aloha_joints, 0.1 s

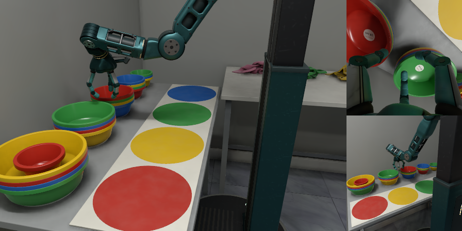R joints -16 28 78 -45 -108 -93, 523 43 141, 1 -5 -100, -10 99 -5, 65, tips 0 -49 153, 32 18 153, -32 19 153. Torso joints 751. Base. Camera 54 989 495, 19 -89 -40, -98 -21 -1
[-0.278, 0.483, 1.354, -0.778, -1.883, -1.620, 0.44, 0.000, -0.049, 0.153, 0.032, 0.018, 0.153, -0.032, 0.019, 0.153, 0.751, 0.000, 0.000, 0.000]

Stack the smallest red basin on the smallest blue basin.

[-0.393, 0.513, 1.301, -0.773, -1.912, -1.561, 0.29, 0.000, -0.037, 0.153, 0.021, 0.012, 0.153, -0.022, 0.013, 0.153, 0.751, 0.000, 0.000, 0.000]
